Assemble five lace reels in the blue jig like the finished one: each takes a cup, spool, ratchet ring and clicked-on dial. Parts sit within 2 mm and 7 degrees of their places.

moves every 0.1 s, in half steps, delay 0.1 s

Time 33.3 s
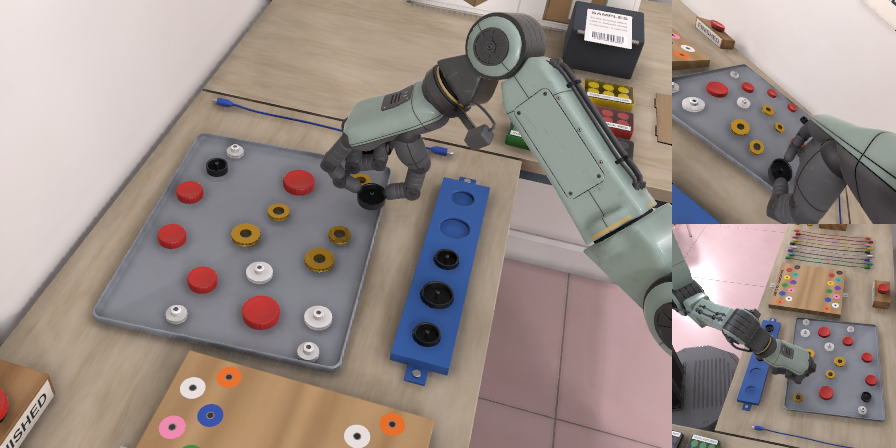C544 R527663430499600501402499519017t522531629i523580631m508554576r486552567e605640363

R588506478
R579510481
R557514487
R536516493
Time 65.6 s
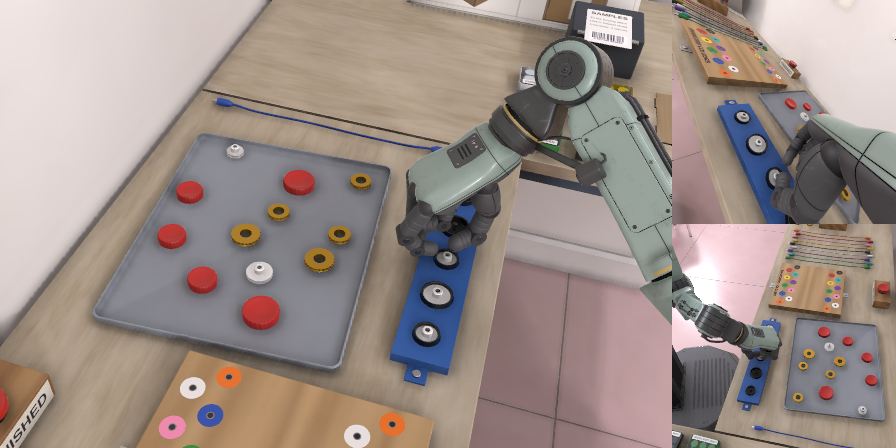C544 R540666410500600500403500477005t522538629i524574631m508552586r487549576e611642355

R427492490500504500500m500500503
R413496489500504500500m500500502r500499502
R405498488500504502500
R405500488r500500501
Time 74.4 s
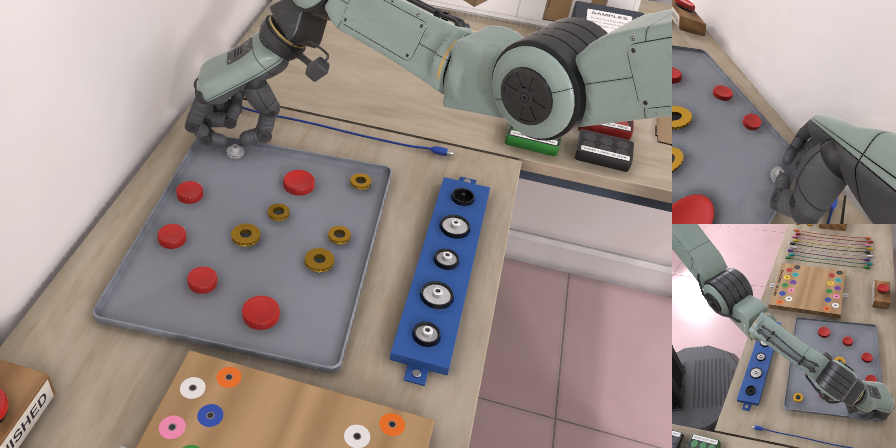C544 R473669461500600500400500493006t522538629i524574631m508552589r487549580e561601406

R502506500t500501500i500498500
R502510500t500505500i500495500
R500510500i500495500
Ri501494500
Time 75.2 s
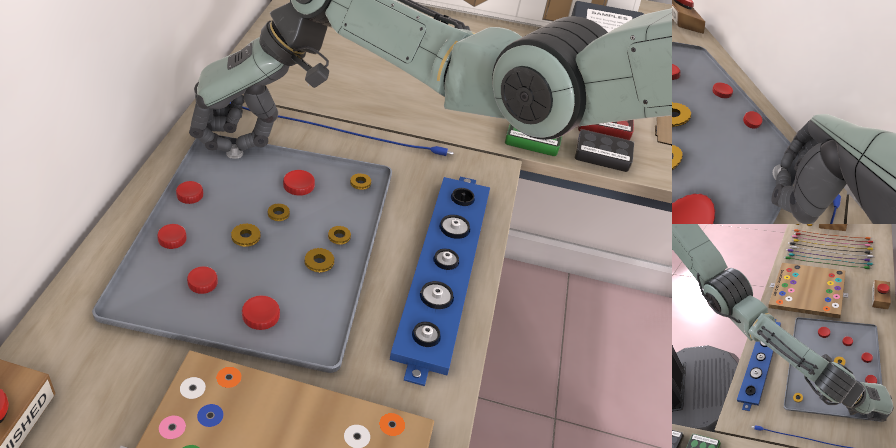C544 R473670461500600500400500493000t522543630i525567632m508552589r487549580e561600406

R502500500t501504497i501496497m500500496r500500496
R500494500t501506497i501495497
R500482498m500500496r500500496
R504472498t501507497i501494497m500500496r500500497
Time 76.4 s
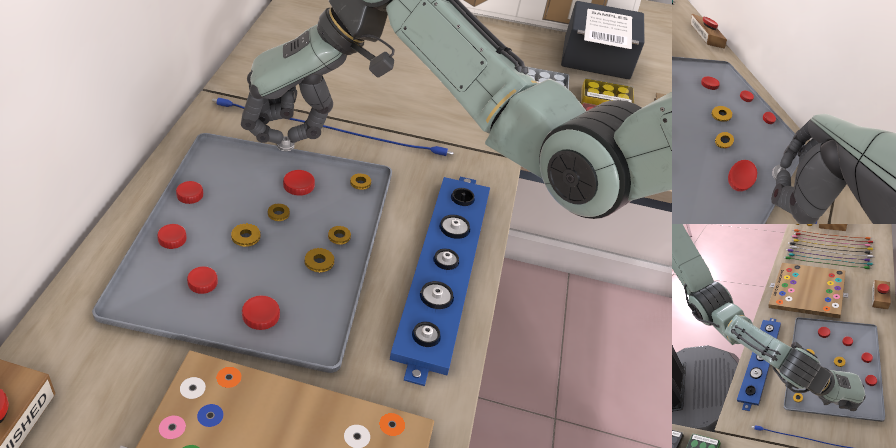C544 R497662455499600501400499494000t522542629i525567631m508552577r487550569e581623394

R598502474
R596502474
R596502476
R598502476
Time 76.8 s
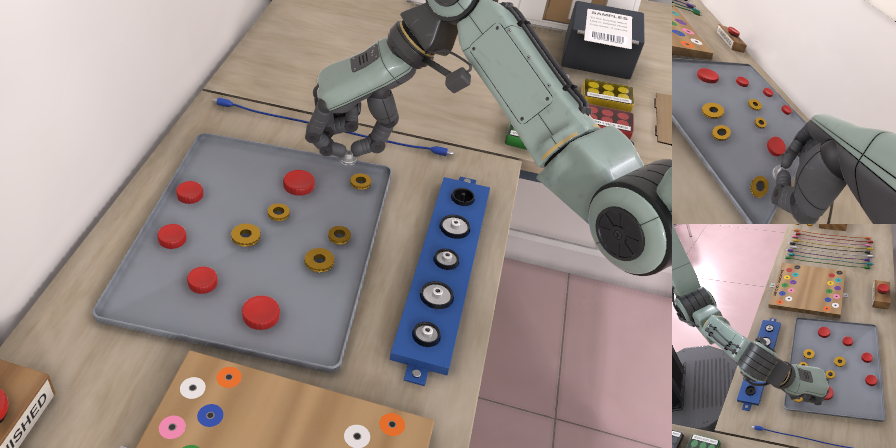C544 R519662449499600501400499494000t522542629i525567631m508553576r487551568e594632385

R598502476
R596502476
R590504476
R583506479
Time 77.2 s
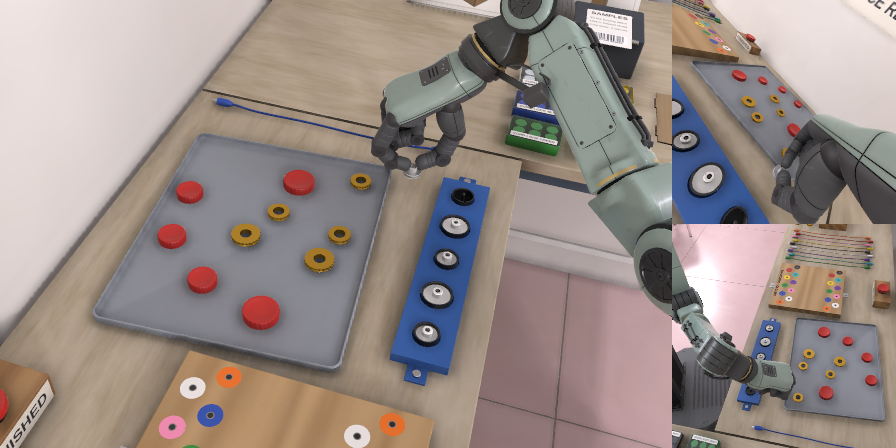C544 R540662443499600501400499494000t522542629i525567631m508553576r487551568e604637376

R563508485
R539512489
R520510494
R508506499
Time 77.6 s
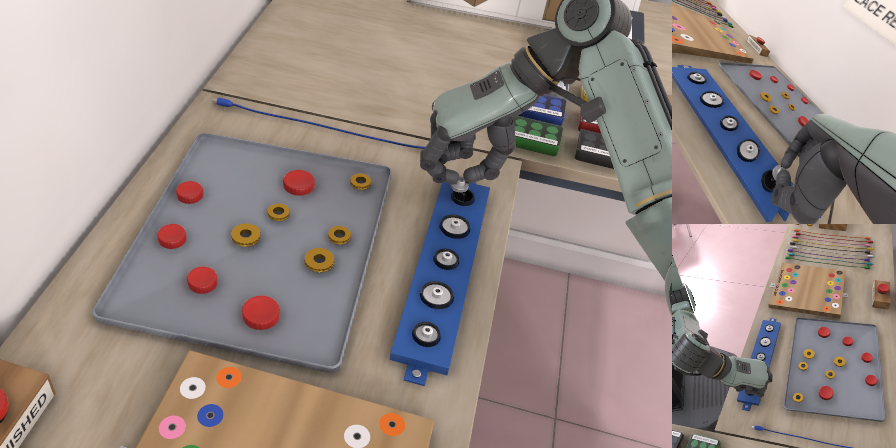C544 R552664440499600500400499493000t522542629i525567631m508553576r487551568e608639371

hold
hold
R500500500
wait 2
R500502500
R500504500
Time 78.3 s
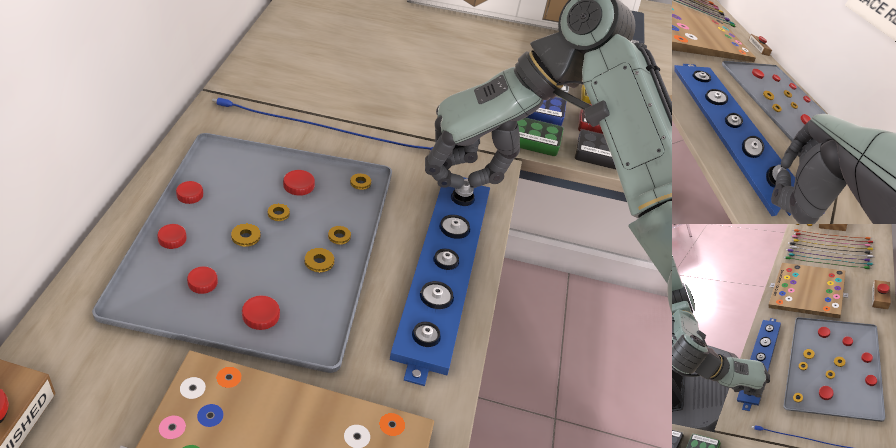C544 R553665440500600500400500493000t522542629i525567631m508553576r487551568e608639371

R500508498
R500510498
R500512500
R500512500
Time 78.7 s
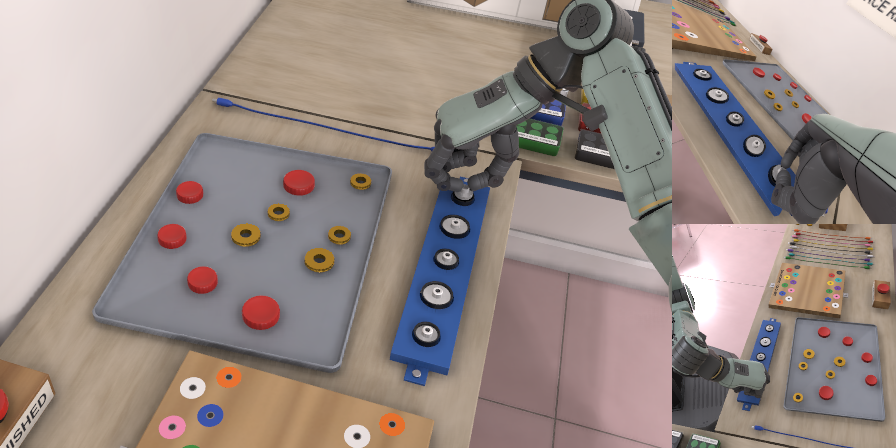C544 R553667440500600500400500493000t522542629i525567631m508553576r487551568e609639371

R502508500
R502504500
R500502500
hold
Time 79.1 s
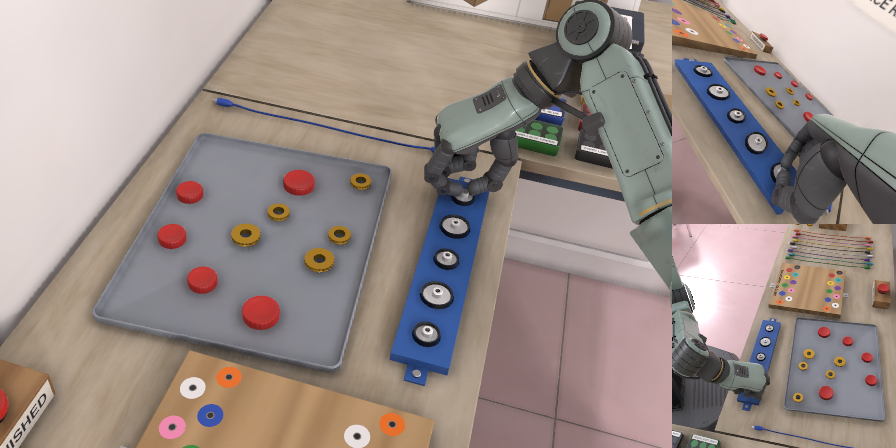C544 R553668440500600500400500493000t522542629i525567631m508553576r487551568e609639370

hold
R500500500t501506497i501495497m500501499r500501500
R500502500t500502499i500498499
Rt500499500i500501500m500499500r500499500
R500498498m500499501r500499500
R500492498t500499500
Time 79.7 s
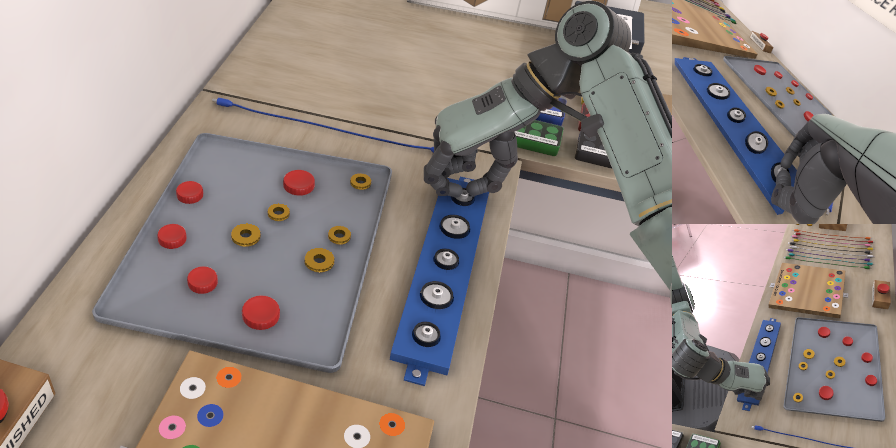C544 R553669440500600500400500493000t522542629i525567631m508553576r487551568e609639370

R496486498500498500500t500497500i499505500m500500504r500499503
R486484495500490500500t500494500i499508500m500500507r500499506
R473486488500484500500t500491500i499510500m500500507r500498509
R452490478500480500500t500490500i499511499m500500507r500499507
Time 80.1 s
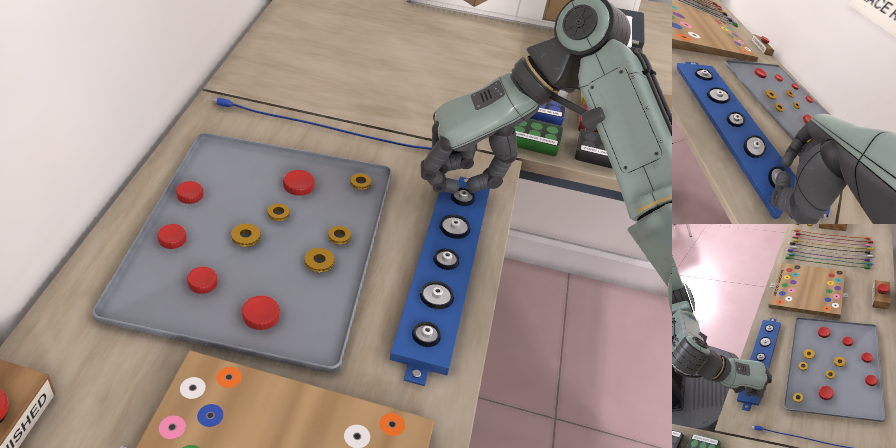C544 R551666439500600500401500488006t522538629i524573631m508553581r487549572e607638372

R433492468500476500500t500491501i499509499m500500506r500500506
R423496462500476500500t500496500i499506500m500500505r500500503
R418498461500476502500r500500502
R416500459500476502500r500500501
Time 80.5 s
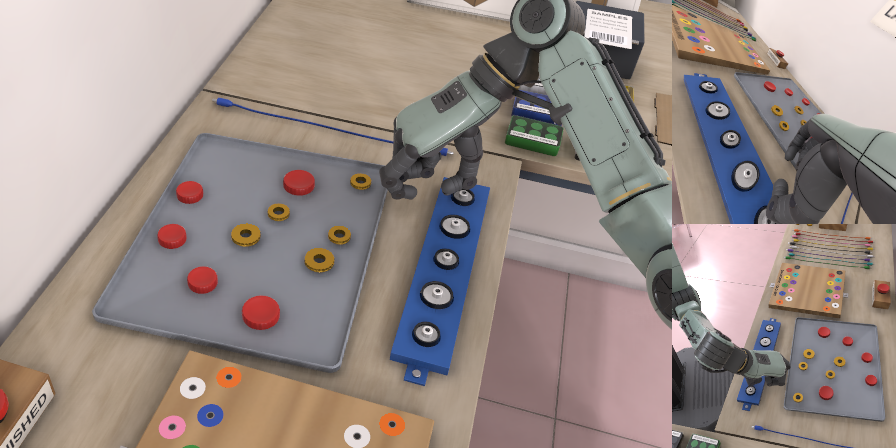C544 R535665432501600500404501471020t522529629i523583630m508553589r487548579e600637375

R416500461500476502500
R423506462500476500500
R431512468498476500500
R450516476498480502500
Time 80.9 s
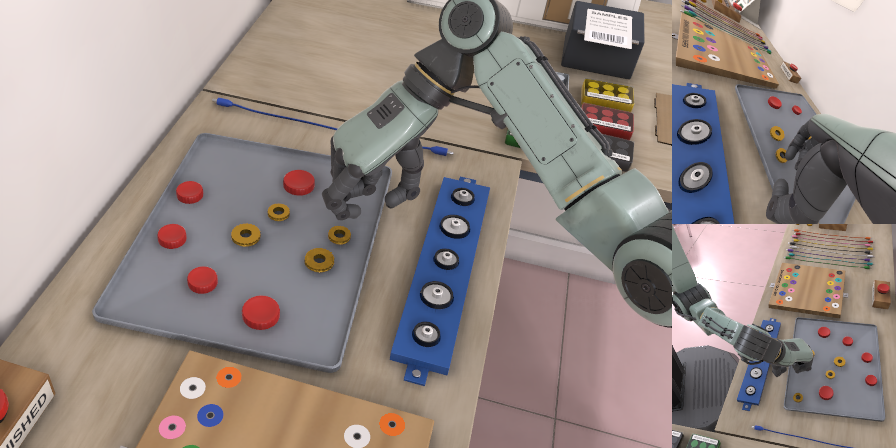C544 R517666423501600501412501453020t522529629i523584631m508553589r487549579e591633378

R469518485500484502500
R485514493500490502500
R496510498
hold
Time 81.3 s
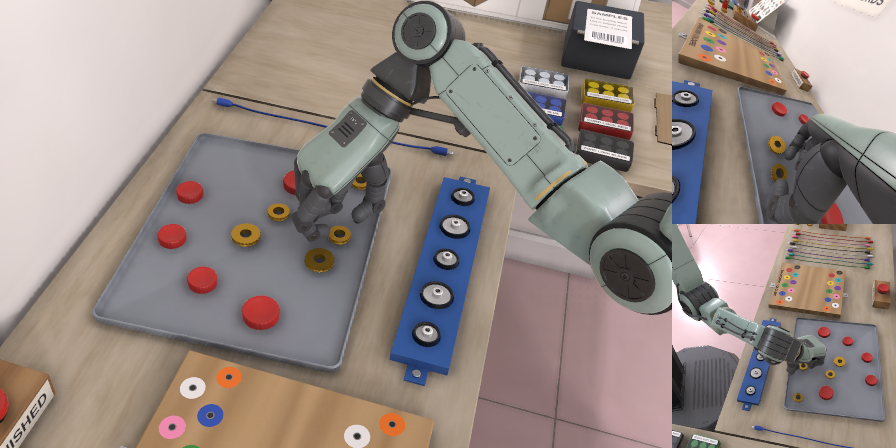C544 R511669420501600500417501444020t522529629i523584631m508553589r487549579e588632379

hold
hold
R502508500t500504500i500496500
R502514500t500505500i500495500
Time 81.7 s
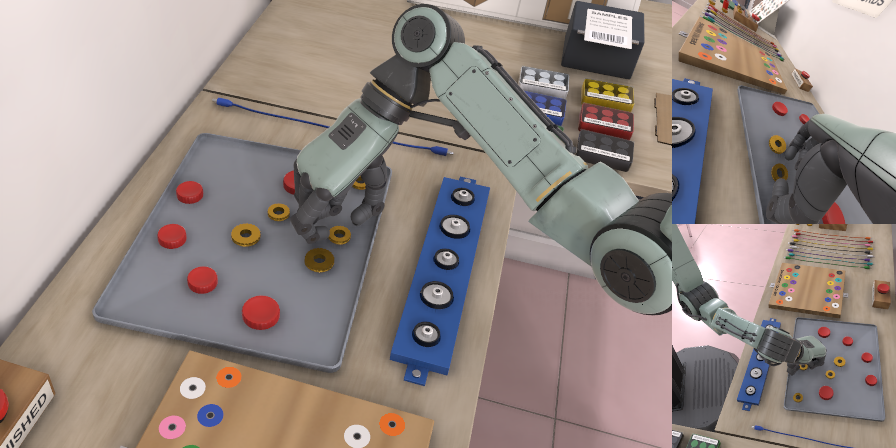C544 R511670420500600500417500444020t522529629i523584631m508553589r487549579e588633379

R500512500i501495500
R500506500i501495500
Ri501495500
Rt500501500i500495500
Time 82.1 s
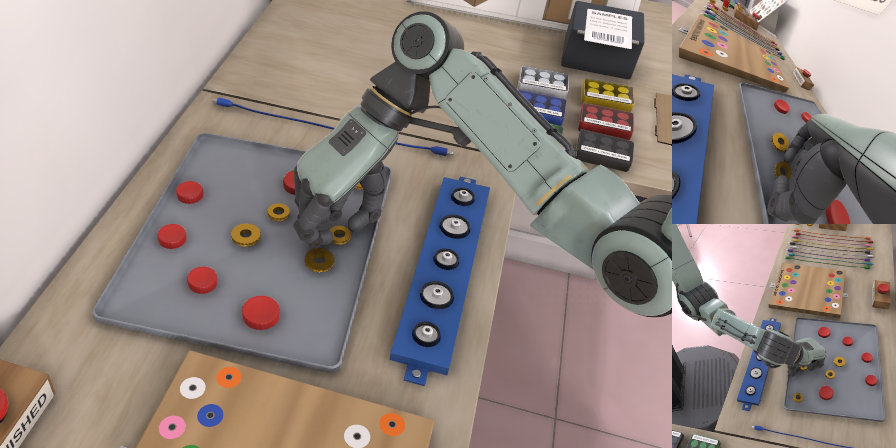C544 R511672420500600500417500444012t522534629i524577631m508553589r487549579e589633378

Rt500498500i500499500
Rt500502498i500498498m500500499r500500499
R498498500t501505497i501495497m500500496r500500496
R500494500t501508497i501492497
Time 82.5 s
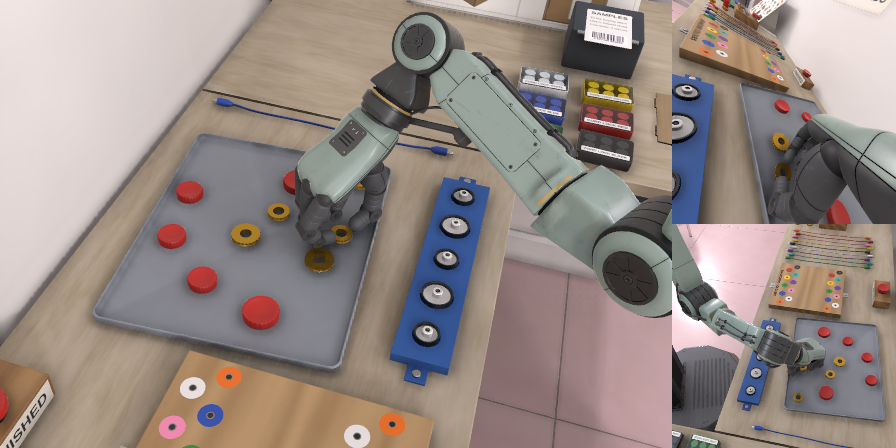C544 R511672420500600500417500444012t522533629i524576631m508553589r487549579e589633378

R500482500m500500496r500500496
R502474496t500505498i501492497m500500496r500500497
R509470485500502500500t500503498i501494497m500500496r500500497
R518474472t500502499i501495498m500500496r500500497
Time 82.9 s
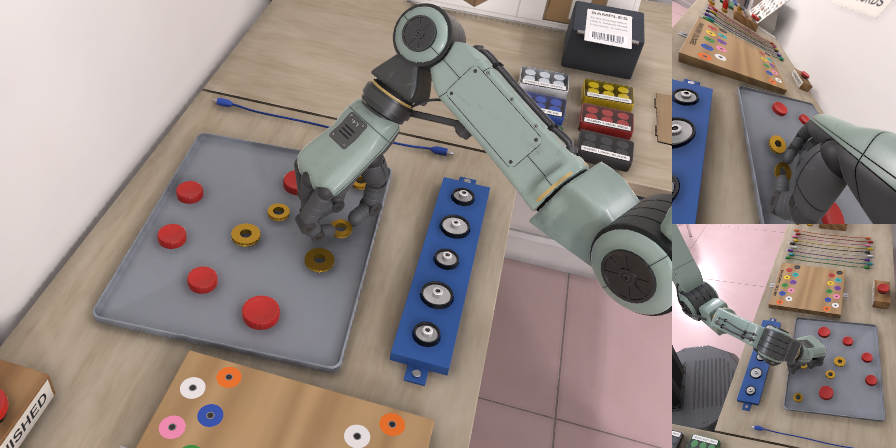C544 R512668420500600500417500444011t523534629i523576631m508553583r487549574e589633378

R528480453500502500500m500500496r500501497
R539486436500504500500t500503498i501494497r500501497
R546494426500504500500m500501498r500501498
R549500420498504500500t500504498m500501498r500501498
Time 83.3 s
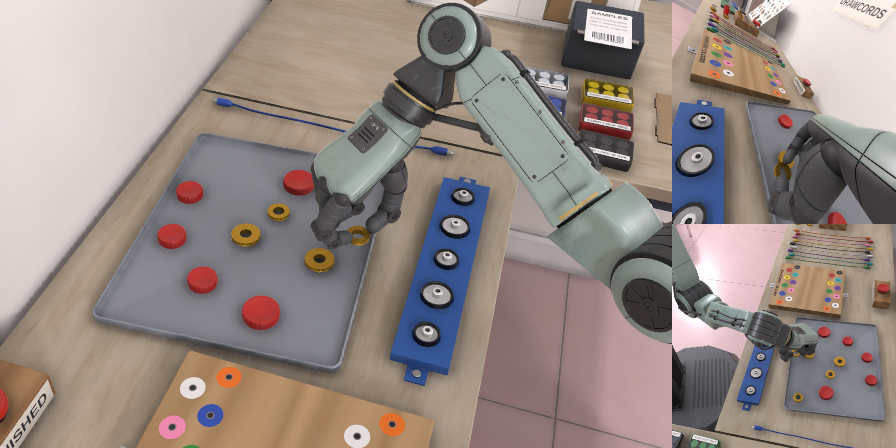C544 R519663408500600501415500447011t523534629i523576631m508553579r487550570e597638367

R549500418498504500500i501493497r500501498
R549500418498504498500t499505498m500500498r500501498
R546504424498504498500t500506497i502492496r500501499
R541508434t500507497i502491496
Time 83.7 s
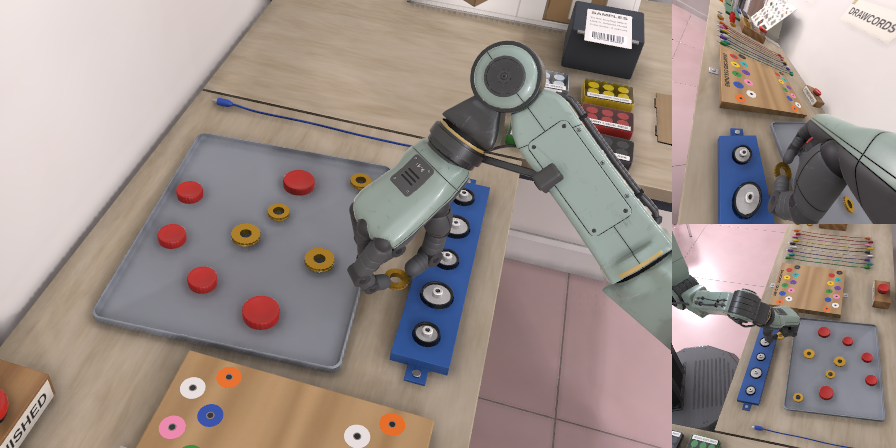C544 R530663390500600501414500450012t522534629i523576631m508554577r487551568e610642352

R530508453500502500500
R518510470500502500500
R507508485498502498500
R502506496
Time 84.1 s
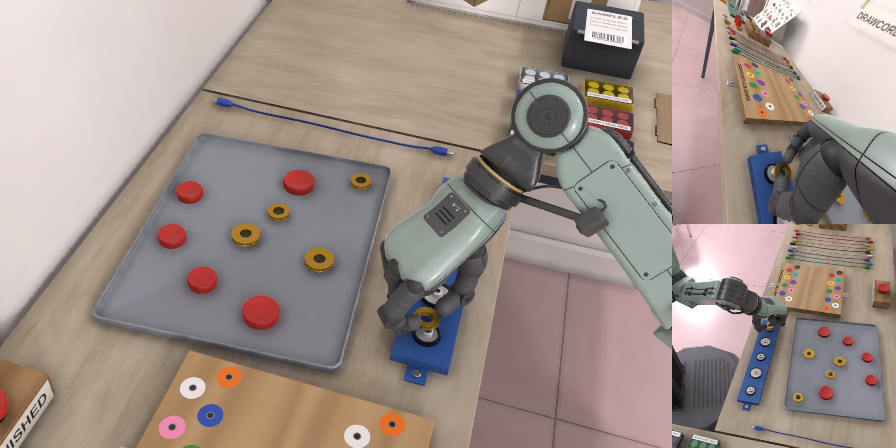C544 R535665380500600501413500451011t522534629i524576631m508554576r487551568e617642346

hold
hold
hold
R502502498
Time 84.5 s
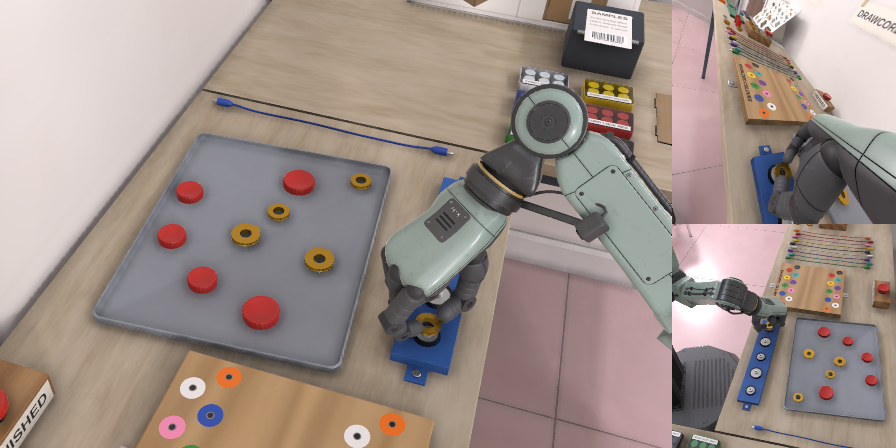C544 R536666380500600500413500452011t522534629i524576631m508554576r487551568e617642346

R502504496
R502506498
R500508500
R500508500
